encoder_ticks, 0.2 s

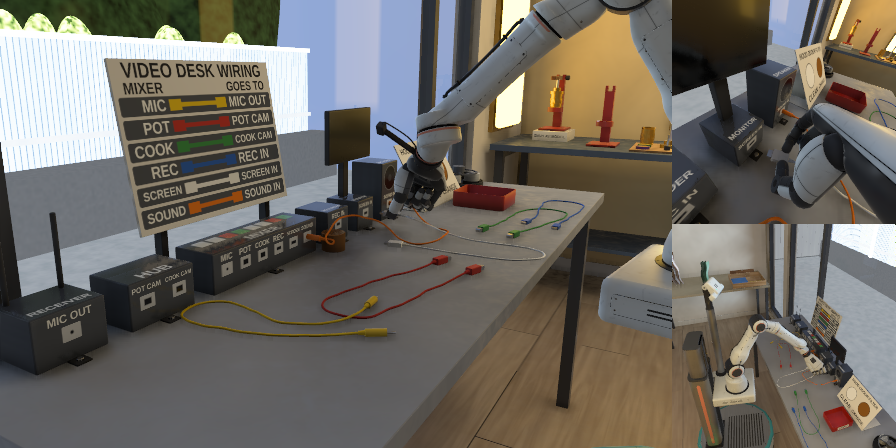R joints -15 25 110 -79 43 133, 711 58 37, 38 15 -91, 38 -92 0, 5, tips 24 47 155, 26 84 157, 9 64 88, -15 62 79, -32 60 72. Torso joints 394. Base. Camera -112 1173 372, 65 -72 -25, -74 -67 0
1873,2330,3301,1153,2541,3563,5,24,47,155,26,84,157,9,64,88,-15,62,79,-32,60,72,394,0,0,2048

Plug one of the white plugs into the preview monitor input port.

1849,2382,3216,1207,2656,3511,0,26,58,150,27,73,152,9,64,88,-14,61,79,-31,59,72,394,0,0,2048
